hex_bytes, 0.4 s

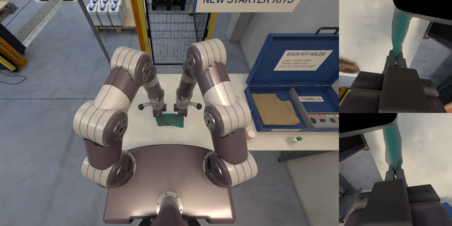R 70 741 372, 0 100 -3, -1 3 100, 9. L -64 741 374, -1 100 0, 1 0 -100, 12. Base. Head 0 62. Camera 1764, 0 88 47, 100 0 0

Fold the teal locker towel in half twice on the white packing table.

801A208FD828801803F227F05DE8F37D380C81DEE2800800800800800
